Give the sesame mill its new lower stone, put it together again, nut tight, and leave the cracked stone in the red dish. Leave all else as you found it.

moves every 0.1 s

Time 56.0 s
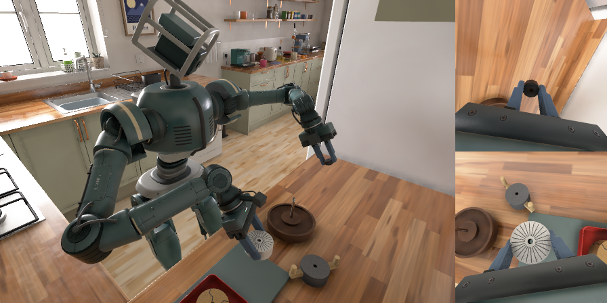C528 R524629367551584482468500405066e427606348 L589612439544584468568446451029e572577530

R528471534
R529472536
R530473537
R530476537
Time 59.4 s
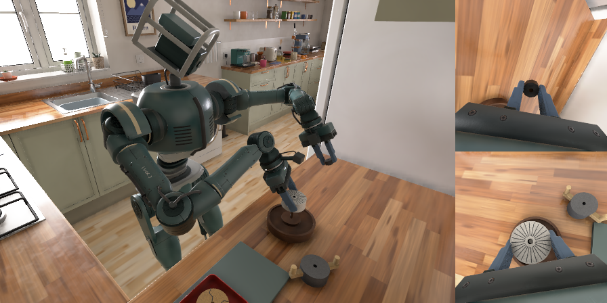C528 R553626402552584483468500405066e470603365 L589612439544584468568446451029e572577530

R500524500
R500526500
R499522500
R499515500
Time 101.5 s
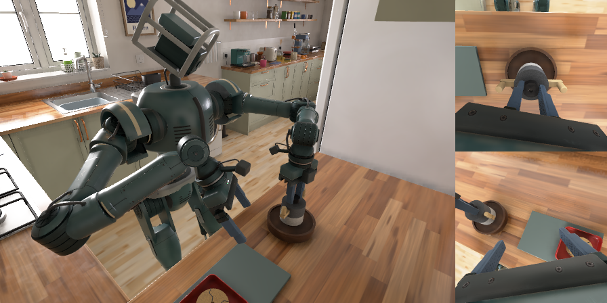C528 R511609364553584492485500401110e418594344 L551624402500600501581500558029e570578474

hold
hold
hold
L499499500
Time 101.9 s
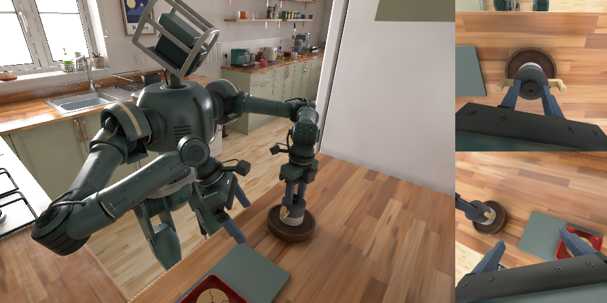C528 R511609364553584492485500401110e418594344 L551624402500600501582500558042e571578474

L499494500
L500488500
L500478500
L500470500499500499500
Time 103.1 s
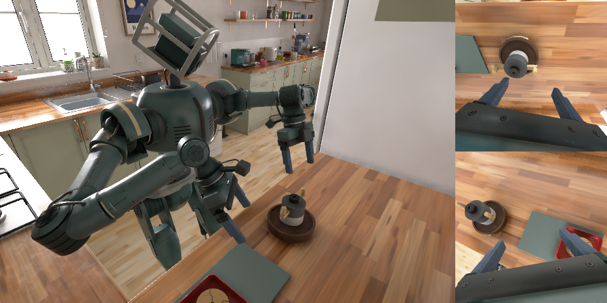C528 R511609364553584492485500401110e418594344 L557603417521594473582498558092e576570497

L509493523489500491500
L507494518491500493500
L505496512494500495500
L503498507496500497500
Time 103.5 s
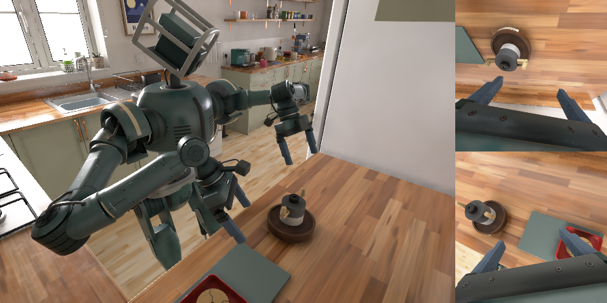C528 R511609364553584492485500401110e418594344 L561600425531586460581497558110e576571512

L501499503
hold
L500500500
hold
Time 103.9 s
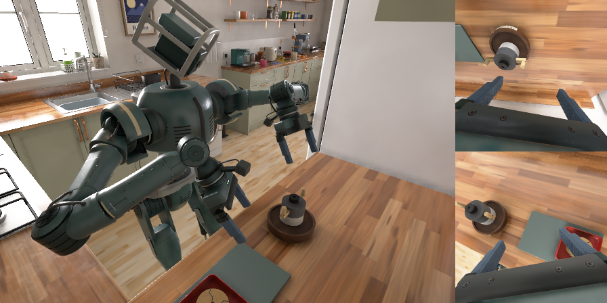C528 R511609364553584492485500401110e418594344 L561600426532585459581497558110e576572513

hold
hold
hold
hold
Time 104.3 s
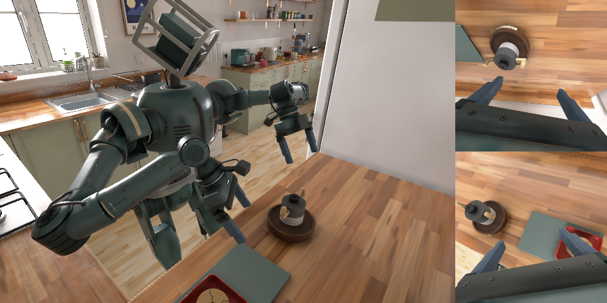C528 R511609364553584492485500401110e418594344 L561600426532585459581497558110e576572513

hold
hold
hold
hold
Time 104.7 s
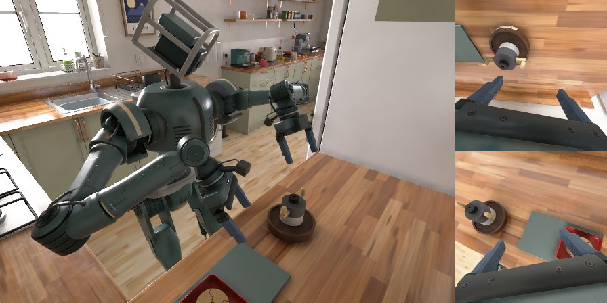C528 R511609364553584492485500401110e418594344 L561600426532585459581497558110e576572513

done
